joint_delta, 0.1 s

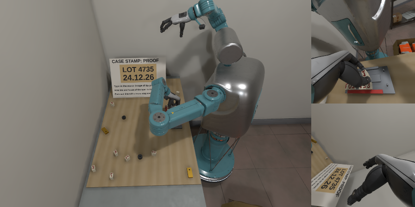R joints 149 3 -70 80 -99 94 -139, 444 66 523, 44 -12 -89, 76 58 30, 96, tips 15 -12 123, 21 106 124, 4 106 125. L joints 101 68 -88 130 120 -85 -52, 299 242 114, -15 25 -96, 48 86 16, 10, tips 15 -29 124, 16 -64 125, 6 -43 67. Torso joints 215. Base. Camera -25 899 925, 40 -57 -72, -82 -57 -1

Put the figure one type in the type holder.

R501500501499501501500500 L495367503491491475473490t500495499i500505498m500500500 B500500500
